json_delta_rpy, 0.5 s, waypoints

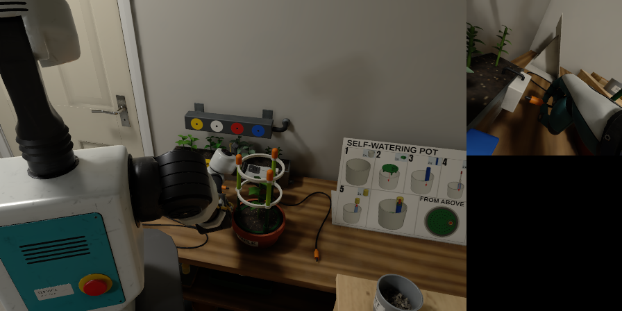R 464 -529 50, -2 -45 -89, -44 -80 41, 0, tips 17 37 106, 19 53 108, 6 45 63, -10 43 56, -22 42 51. Base. Camera -452 -170 823, 82 -19 -54, -23 -97 0

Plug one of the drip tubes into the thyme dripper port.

{"arm": {"position": {"x": 6.0, "y": -1.7, "z": 0.1}, "thumb": {"thumb_x": 2.1, "thumb_y": 11.8, "thumb_z": -6.1}, "index": {"index_x": 1.7, "index_y": -11.0, "index_z": -7.0}, "ring": {"ring_x": -0.2, "ring_y": -0.7, "ring_z": 0.5}, "little": {"little_x": 0.3, "little_y": 0.1, "little_z": 0.1}}, "base": {"forward": 0.1, "left": 0.0, "turn_left": 0.0}}
